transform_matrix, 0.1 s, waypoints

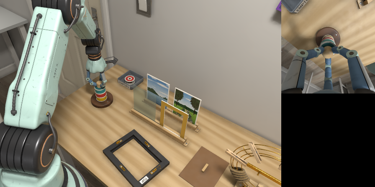R 359 392 120, 0 0 -100, -79 -61 0, 23, tips 0 -20 146, 16 9 146, -17 10 146. Base. Camera 12 -429 841, 43 60 -67, 81 -59 -1
matrix: 0.611 -0.792 0.002 0.359 -0.792 -0.611 -0.003 0.392 0.004 0.000 -1.000 0.120; gripper: 0.023; thumb: 0.000 -0.020 0.146; index: 0.016 0.009 0.146; middle: -0.017 0.010 0.146
base: 0.000 0.000 0.000

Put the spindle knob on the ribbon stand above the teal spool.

matrix: 0.273 -0.962 0.001 0.359 -0.962 -0.273 -0.004 0.392 0.004 0.000 -1.000 0.118; gripper: 0.009; thumb: 0.000 -0.002 0.136; index: -0.009 -0.005 0.130; middle: 0.008 -0.005 0.130
